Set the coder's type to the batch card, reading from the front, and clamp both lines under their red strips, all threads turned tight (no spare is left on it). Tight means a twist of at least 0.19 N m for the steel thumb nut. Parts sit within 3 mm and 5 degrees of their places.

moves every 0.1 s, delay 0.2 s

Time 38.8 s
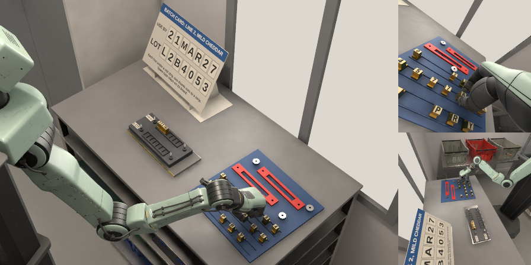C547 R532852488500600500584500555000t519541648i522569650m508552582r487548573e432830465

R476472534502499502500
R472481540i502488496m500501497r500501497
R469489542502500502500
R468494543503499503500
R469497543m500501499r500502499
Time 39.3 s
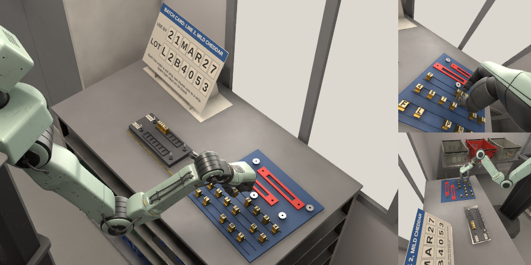C547 R521836504499600502583500555001t519541648i522569650m508553577r487550568e430830471

R469499544502499502500
R468500544503499503500
R468500543
R469500542502499502500
R469500543503499502500
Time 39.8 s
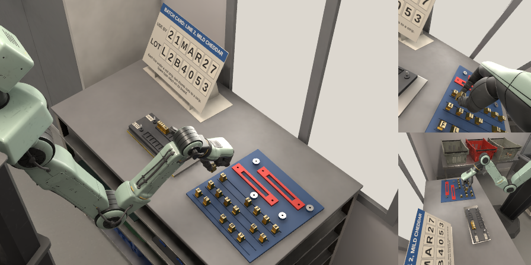C547 R503835529495600506583501556001t519541648i522569650m508554576r487552567e422833479

R469500543503499502500
R468500543503499502500
R468501543503500502500
R469502543502500502500
R470504542502499502500
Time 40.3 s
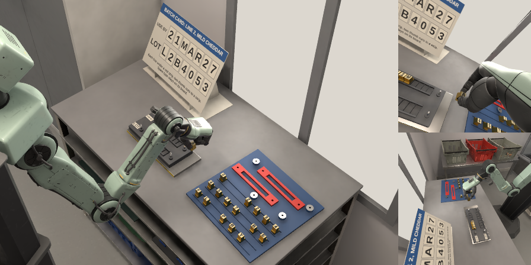C547 R486835553492599510582501557001t519541648i522569650m508554576r487552567e416833486

R471506539503499502500
R475509533503499502500
R481512526
R488512517
R494510508t502511497i501489496
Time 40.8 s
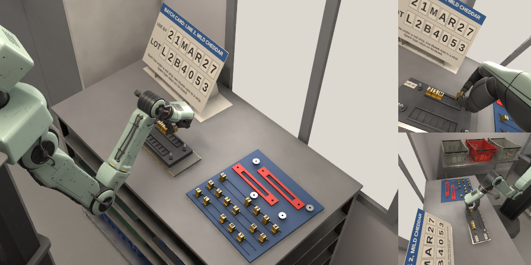C547 R471839574488598514581502558001t519541648i522569650m508554576r487552567e411833491

R498507503501500501500
hold
hold
R500500500
hold
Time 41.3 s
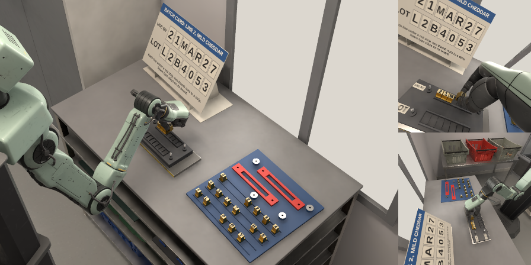C547 R468843578487598514581502558001t520541648i522569650m508554576r487552567e410833491

hold
hold
R498506499501500499500
R497513499501499498500
R497515500
R498513501
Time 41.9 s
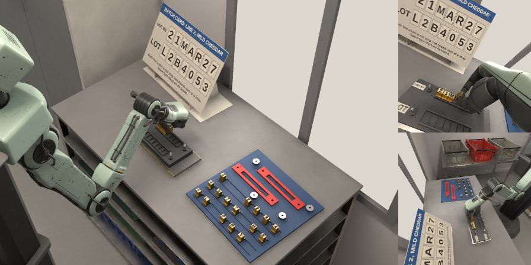C547 R468847578489598515581500559001t520541648i522569650m508554576r487552567e408834489

R499509500
R500505500
R501502499499500499500
R501501499498500498500
R499501501496500496500
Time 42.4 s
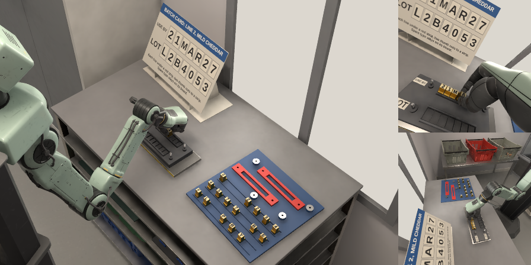C547 R467850578489598514581500559001t520541648i522569650m508554576r487552567e406835487

R497501503493501494500
R496502504491501492500
R496503504491500493500
R498501502495499496500
R499500501
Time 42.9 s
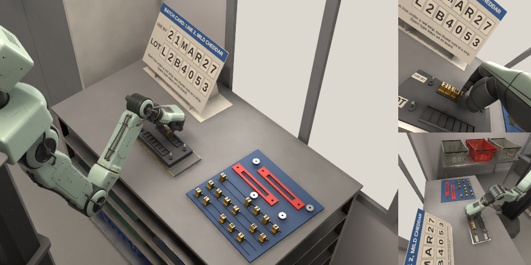C547 R467852579500600502581499559001t520541648i522569650m508554576r487552567e405834491

hold
hold
hold
Rt501505499i501494499
R500499499t501500500i500499500
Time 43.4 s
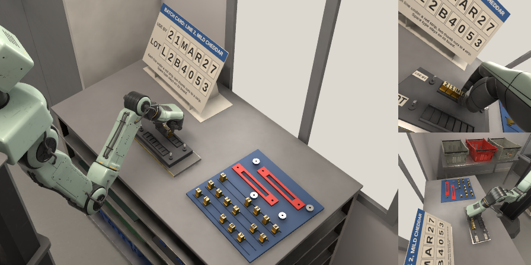C547 R466852579501600501581499559001t520541648i522569650m508554576r487552567e405834491

Rt500499500i500501500
R500499500
Rt500499500
Ri500501500
Rt500496499i499504499
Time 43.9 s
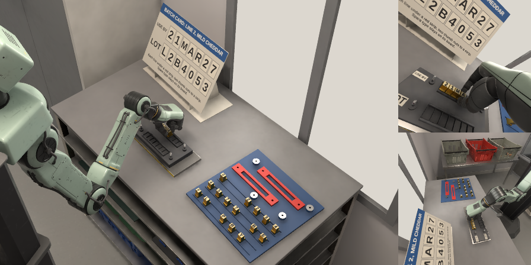C547 R466851579501600501581499559004t520539648i521571650m508554576r487552567e405834491

hold
Rt500498500m500500501r500499501
R500499500t500500501i500502501m500499506r500498506
R500494500m500499504r500497508
R501487498i500501500m500499508r500497508
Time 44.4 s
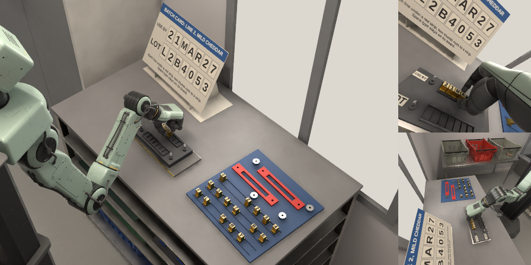C547 R466851579501600501581499559009t520536648i521575650m508553578r487551569e405834491

R505479491m500500505r500499506
R510475482500501500500m499501505r500500504
R517479469m499500503
R522486459m500500503
R525492454r500500501
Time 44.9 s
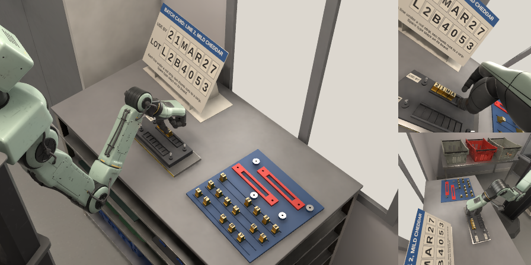C547 R472840568501600501581498558009t520536649i521577650m508553587r487549579e408834491

R526495453499501500500m500500502
R526498453
R526499453
R525500452499501501500
R525500452
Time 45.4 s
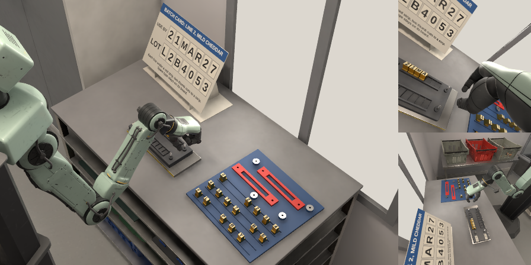C547 R485838545501600501581498558009t520536649i521577650m508552589r487549580e410836481

R526500453
R526500454
R526500453499501500500
R526500452
R526501453
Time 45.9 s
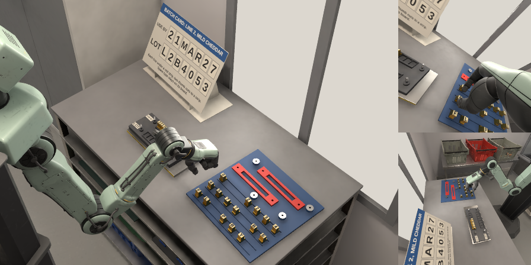C547 R499838518500600501582500557009t520536649i521577650m508552589r487549580e414836473

R526502453499501500500
R525504453
R525506454500501500500
R523511457
R521516461499501500500
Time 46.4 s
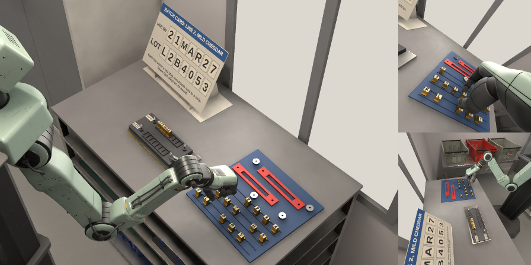C547 R514841489500600501583500556009t520536649i521577650m508552589r487549580e422834466

R516519471
R510521481
R505517491
R501511498
R500505500
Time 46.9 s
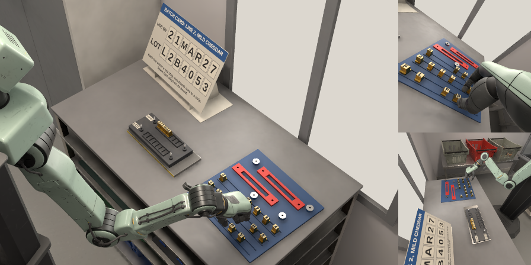C547 R520850477499600500583500556009t520536649i521577650m508552589r487549580e423834461

R500502500
hold
hold
hold
R502503502
R504507504500501500500
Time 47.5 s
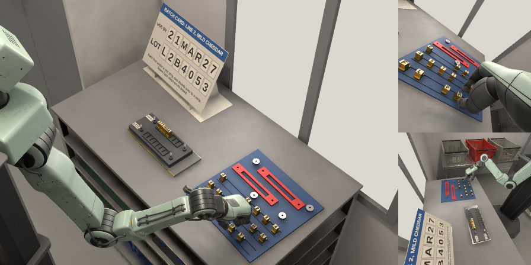C547 R520851477500600500583500555009t520536649i521577650m508552589r487549580e422834461

R504511504
R503514502
R501512501
R500507500
R499504500
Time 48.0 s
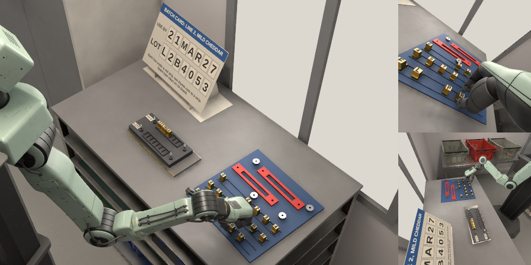C547 R522857479500600500584500555009t520536649i521577650m508552589r487549580e421834462

hold
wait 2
Rt500504500i500497500
Rt500505500i500496500
Ri500496500
Rt500505500i501495500
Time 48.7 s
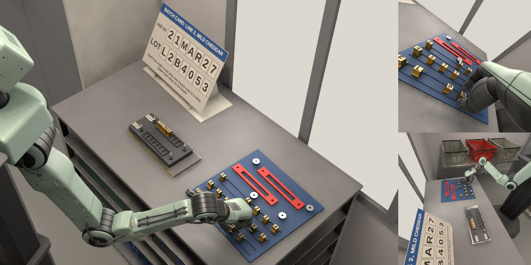C547 R522858479500600500584500555006t520538649i521575650m508552589r487549580e420834462

Ri501495500
Rt500501500i500499500
Rt500505498i500496498r500500499
Rt500509497i501492497m500500496r500500496
Rt501512496i502489496
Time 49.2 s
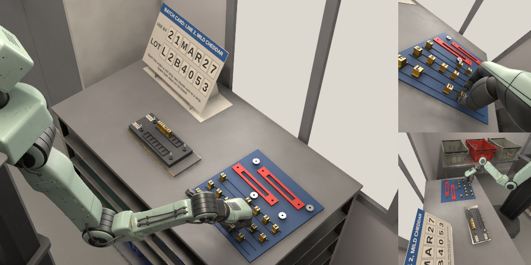C547 R522858479500600500584500555001t520542649i521571650m508553589r487549579e420834462

Rm500500496r500500496
R500496500m500500496r500500497
R500490500m500500496r500500497
R499480502m500500496r500501497
R497468505
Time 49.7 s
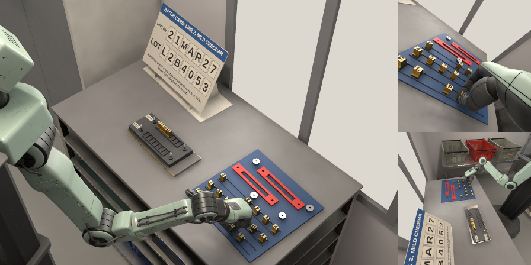C547 R522856479500600500584500555000t520543648i522571650m508553583r487549573e421834462

R493462513501500500500m500500496r500501497
R487463524501499501500
R482471534501499502500m500500497r500501497
R478480541502499502500m500501498
R476488545503499502500
